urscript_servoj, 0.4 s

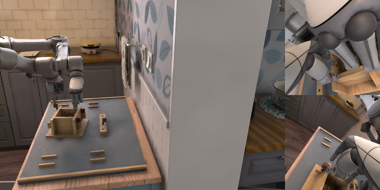R joints 96 53 -95 127 92 -31 2, 498 8 975, -1 1 -100, 1 100 1, 9, tips 16 32 134, 17 69 135, 7 47 79, -11 44 71. L joints 77 47 -77 111 86 -40 -2, 601 -15 942, 2 -10 -100, -18 98 -10, 13, tips 15 -30 134, 16 -71 136, 7 -47 80, -11 -43 71. Torso joints 695. Base. Camera 893 -1191 1467, 4 93 -37, 100 -4 0
servoj([1.6784, 0.9260, -1.6563, 2.2142, 1.6067, -0.5472, 0.0311]) # right
rq_move(232) # right
set_thumb([0.016, 0.032, 0.134]) # right
set_index([0.017, 0.069, 0.135]) # right
set_middle([0.007, 0.047, 0.079]) # right
set_ring([-0.011, 0.044, 0.071]) # right
servoj([1.3456, 0.8282, -1.3480, 1.9309, 1.4993, -0.6987, -0.0274]) # left
rq_move(222) # left
set_thumb([0.015, -0.030, 0.134]) # left
set_index([0.016, -0.071, 0.136]) # left
set_middle([0.007, -0.047, 0.080]) # left
set_ring([-0.011, -0.043, 0.071]) # left
set_torso([0.695])
set_base([0.000, 0.000, 0.0000])

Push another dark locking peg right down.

servoj([1.6852, 0.9220, -1.6560, 2.2104, 1.6066, -0.5561, 0.0339]) # right
rq_move(231) # right
set_thumb([0.015, 0.032, 0.134]) # right
set_middle([0.007, 0.047, 0.080]) # right
servoj([1.3345, 0.8263, -1.3510, 1.9284, 1.4935, -0.6884, -0.0323]) # left
rq_move(214) # left
set_thumb([0.014, -0.026, 0.135]) # left
set_index([0.016, -0.071, 0.135]) # left
set_ring([-0.011, -0.043, 0.072]) # left
set_base([0.000, 0.000, -0.0002])
